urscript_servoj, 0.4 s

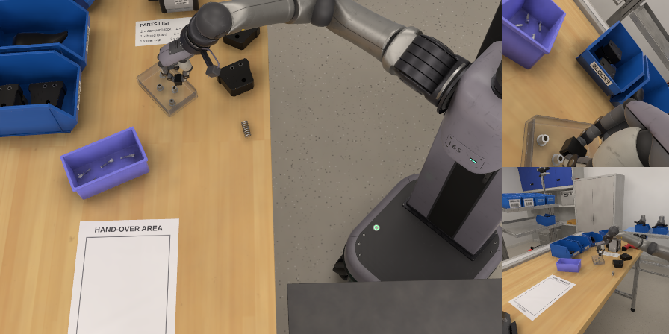R joints 150 104 57 95 57 87 -146, 392 -564 83, 0 1 -100, 68 -73 -1, 3, tips 13 28 104, 14 49 105, 6 38 53, -9 36 47. Torso joints 755. Camera 823 156 1278, -29 -34 -90, -70 72 -5
servoj([2.6266, 1.8168, 1.0017, 1.6536, 0.9909, 1.5254, -2.5460])
rq_move(247)
set_thumb([0.013, 0.028, 0.104])
set_index([0.014, 0.049, 0.105])
set_middle([0.006, 0.038, 0.053])
set_ring([-0.009, 0.036, 0.047])
set_torso([0.755])

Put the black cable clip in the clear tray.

servoj([2.6136, 1.8397, 0.9850, 1.6638, 0.9737, 1.4954, -2.5396])
rq_move(255)
set_thumb([0.014, 0.040, 0.101])
set_index([0.015, 0.038, 0.102])
set_ring([-0.009, 0.035, 0.048])
